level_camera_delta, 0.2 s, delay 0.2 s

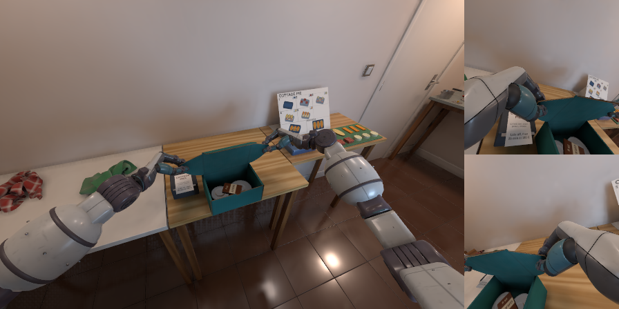R 152 488 650, -83 53 -16, -28 -15 95, 0, tips 21 47 153, 30 65 155, 5 66 154. L -196 485 521, 75 52 41, 39 16 -91, 0, tips 21 -47 153, 30 -65 155, 6 -67 154. Base. Head -7 39. Camera 681, 0 63 78, 100 0 0

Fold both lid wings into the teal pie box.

R503503485498519502500t501512496i500492497m500497498 L510503486500480497501t501490497i499508497m500502499 B500500500
